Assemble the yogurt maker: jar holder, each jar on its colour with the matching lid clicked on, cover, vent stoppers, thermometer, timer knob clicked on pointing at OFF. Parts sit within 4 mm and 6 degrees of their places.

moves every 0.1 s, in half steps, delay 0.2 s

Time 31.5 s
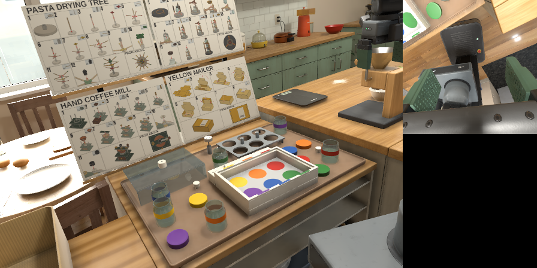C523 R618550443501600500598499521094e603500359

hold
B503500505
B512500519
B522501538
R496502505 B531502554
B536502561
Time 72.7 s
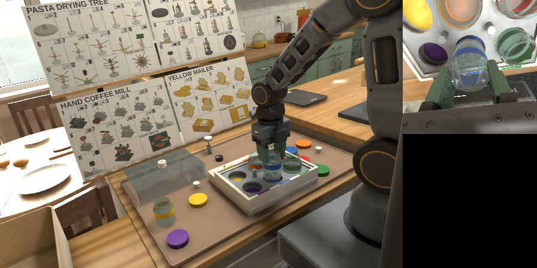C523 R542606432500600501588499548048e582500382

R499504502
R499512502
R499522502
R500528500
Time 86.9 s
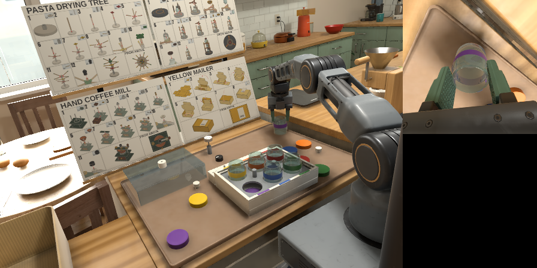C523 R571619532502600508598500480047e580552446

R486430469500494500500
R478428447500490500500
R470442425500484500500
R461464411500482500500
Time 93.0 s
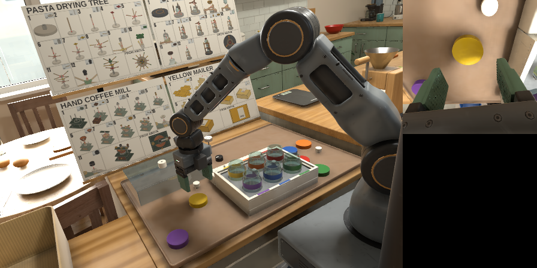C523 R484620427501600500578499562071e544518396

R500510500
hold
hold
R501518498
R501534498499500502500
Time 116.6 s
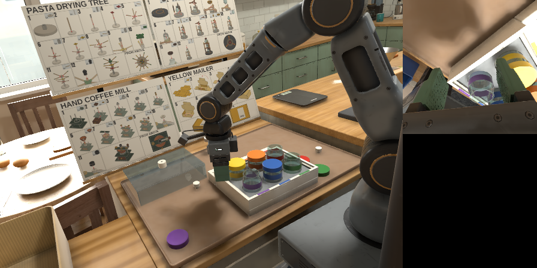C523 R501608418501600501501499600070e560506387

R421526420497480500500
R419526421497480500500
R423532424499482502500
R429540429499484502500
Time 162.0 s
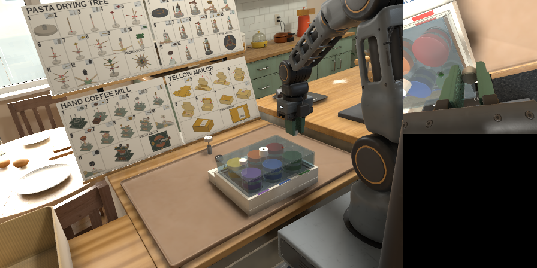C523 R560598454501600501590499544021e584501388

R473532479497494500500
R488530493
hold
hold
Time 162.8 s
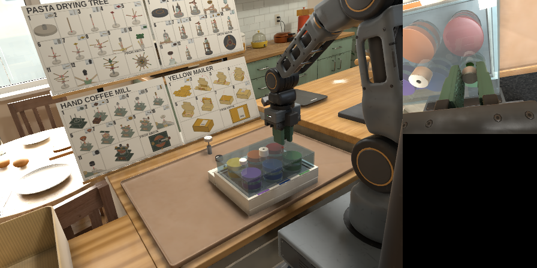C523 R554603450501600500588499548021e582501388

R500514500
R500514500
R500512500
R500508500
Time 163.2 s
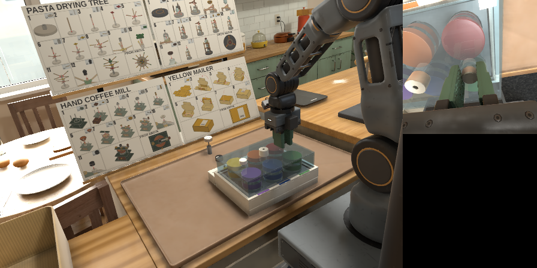C523 R554606450501600500588499548021e581502390

hold
hold
R500502500500500500510
R500502500500500500508
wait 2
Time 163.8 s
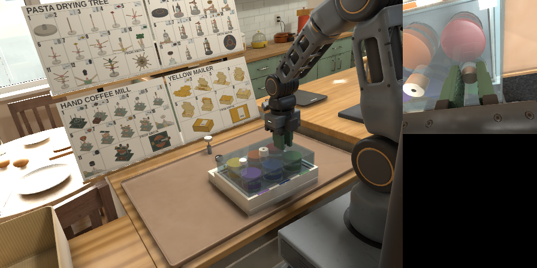C523 R554606450501600500588499548021e581502390

R500502500
hold
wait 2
R490482510502502501519
R474466523502508501500
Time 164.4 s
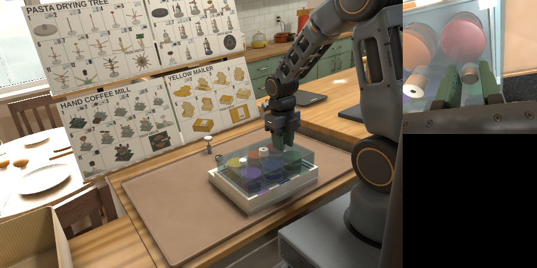C523 R554607450501600500588499548029e581502391

R450474544503516500500
R430494562504524501500
R420504572506526502500
R420506572507526501500
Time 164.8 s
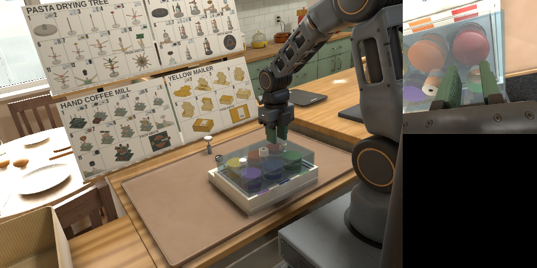C523 R546602457500600502592499540037e577504396

R420508572507526501500
R418510575506528502500
R421510575506528502500
R420510572509526502500
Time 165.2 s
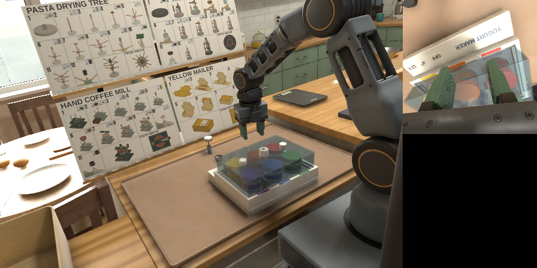C523 R529603473501600506598498521048e566512409

R420508572509526502500
R420508572506526502500
R422510573506526502500
R423512572509526502500
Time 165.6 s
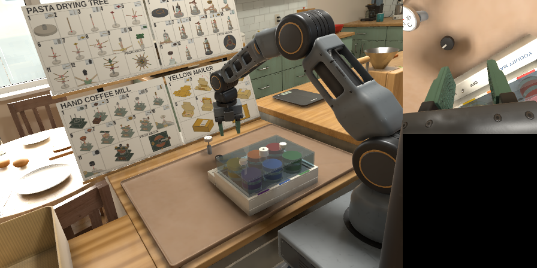C523 R511605488502599511600498500048e555526420

R436518559507522501500
R454522542504516501500
R477516523
R494506508
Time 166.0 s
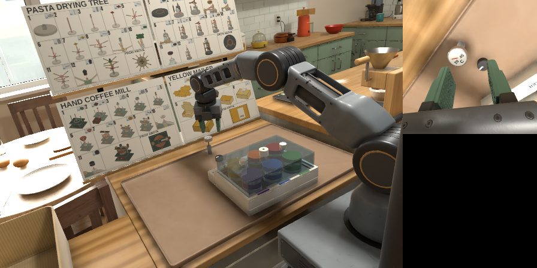C523 R495609503504599515598499481048e545547429

R499498502502500501500
hold
R502504501
R502518504
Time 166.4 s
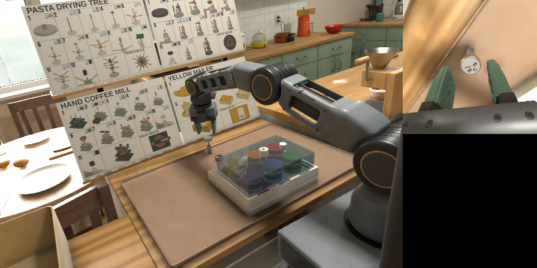C523 R494610504504599515598500480048e544549430

R502534507
R502540504
R502534501
R500520500
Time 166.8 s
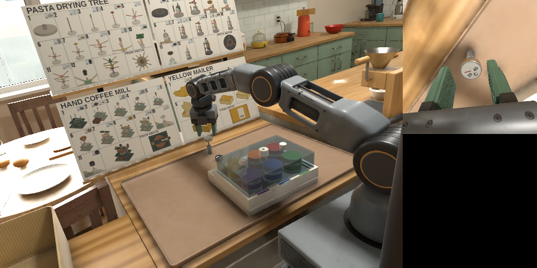C523 R494615505504599515598499481048e544551431

hold
R500500500502500501500
R500498500502500501481
hold
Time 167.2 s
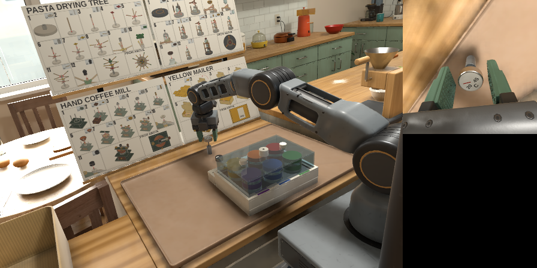C523 R495619505503599515598500481048e544552431

hold
hold
hold
hold
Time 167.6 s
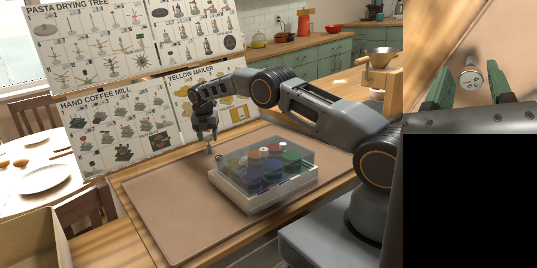C523 R494618505503599516598500481043e544552431

hold
hold
R500502500500500500494
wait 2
R500478500
R501454498
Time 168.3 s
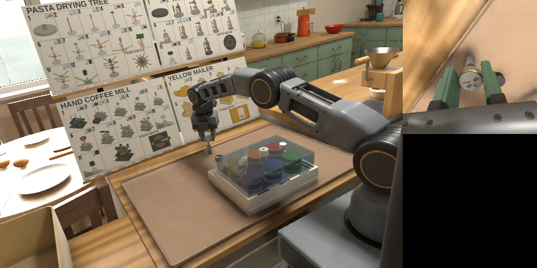C523 R495618505503599516598500481033e544552431

R504432495500494500500
R506426492498488499500
R512444484497478498500
R516466477497468498500
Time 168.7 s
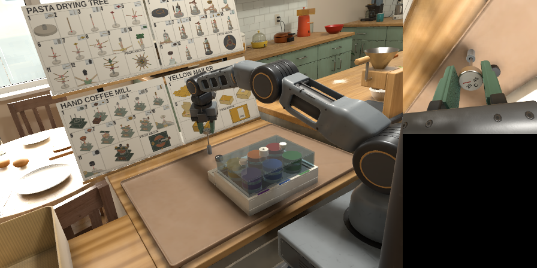C523 R495606504503599516599500485033e545546429

R517480472495462496500
R517484472495462496500
R517488475497464498500
R518490474497464498500
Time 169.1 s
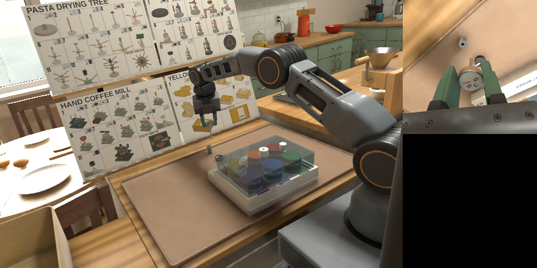C523 R499600498501599513599497512033e549536425

R517490472497464498500
R517490472497464498500
R518492474497464498500
R518492474494462498500
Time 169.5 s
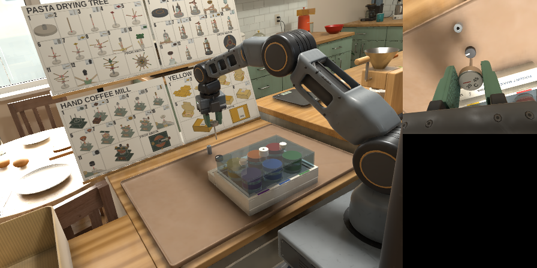C523 R502598492499599511592496538033e552528421

R518490474494464498500
R518490474497464498500
R517492472497464498500
R517492472497462498500
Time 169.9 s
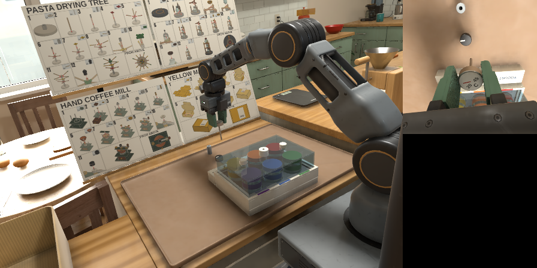C523 R506596487498600508578496563033e556523417

R518492474497462498500
R518490474495464496500
R518490474495464496500
R518492474497464498500
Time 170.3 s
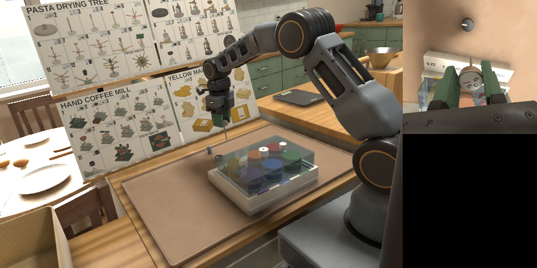C523 R511594480499600504554497584033e559518413

R519490472497464498500
R518490474497464498500
R517492472496462499500
R517492472496462499500
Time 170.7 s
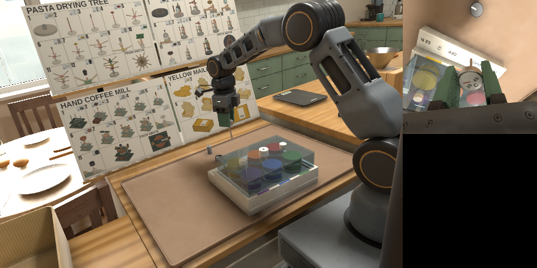C523 R514592475500600502532498595033e562514409

R518490474497464500500
R518490474498464503500
R518492474498464503500
R517492475498464503500
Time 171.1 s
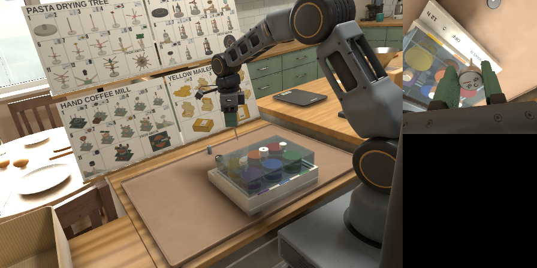C523 R518590469499600499504501600033e566510405

R515490474498464503500
R517490472498464503500
R519492472498462503500
R518492474498462503500
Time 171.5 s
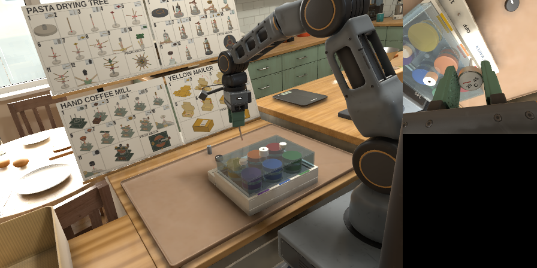C523 R522589463497600497476502597033e569507400

R517490472496464502500
R517490472496464502500
R518490474498464503500
R518492474498464503500
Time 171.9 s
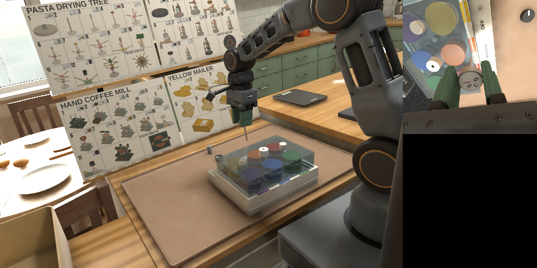C523 R526587457496600493450504586033e573505396

R518492474498464503500
R518492474498462503500
R518490474498462503500
R517490472496464505500
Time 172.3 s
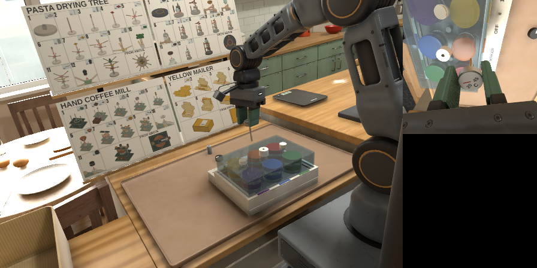C523 R530585451496599490427504569033e576503391

R518492471496464505500
R519494472498464503500
R518494474498462503500
R517496475498464503500
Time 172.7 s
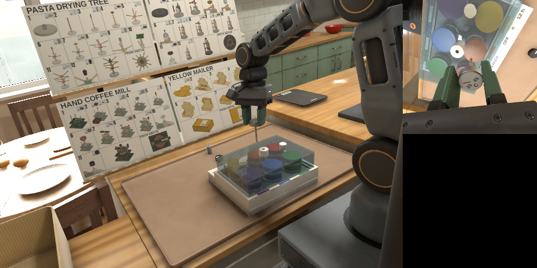C523 R534583444496599487410502543033e580501386

R516504477498468503500
R512512481499476502500
R507510491499486502500
R502502497
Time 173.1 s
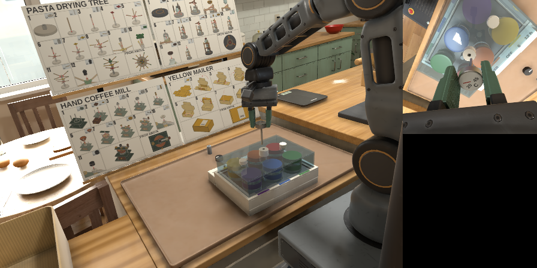C523 R537584440497599485403501524033e582500383

hold
hold
R500506503501500498500
R500512503504500498500
